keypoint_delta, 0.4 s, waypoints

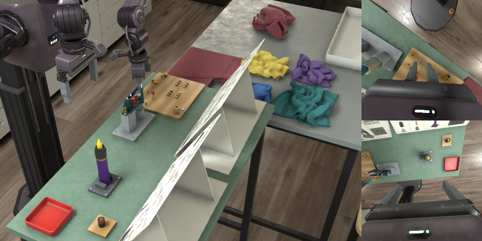R -269 720 1019, 0 100 0, -44 0 -90, 110. L -151 986 1399, -1 100 0, -8 0 100, 23. Base. Camera 1047, 0 63 77, 100 0 0

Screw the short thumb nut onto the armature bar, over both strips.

R500500500 L498535499502500499501500499 B500500500
